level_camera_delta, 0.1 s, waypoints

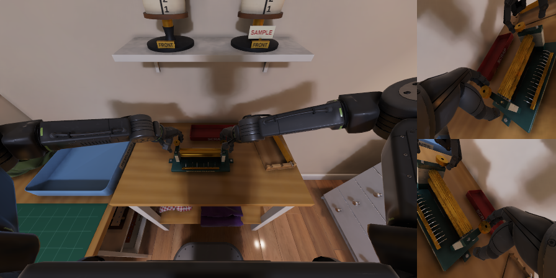R 77 466 371, 0 100 0, -37 0 93, 54, tips 13 7 104, 19 76 105, 5 72 105, -9 34 55, -18 33 50. L -142 465 370, 0 100 0, -47 0 -88, 53, tips 13 -7 104, 20 -71 105, 6 -74 105, -8 -34 56, -18 -33 50. Base. Head 0 49. Camera 586, 0 75 66, 100 0 0

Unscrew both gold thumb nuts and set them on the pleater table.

R488498513500500501498t500500500i501495500m500500500r501500500l501500500 L504498516500500500498t500500500i499499500m500503500r499500499l500500500 B499500500 E501500
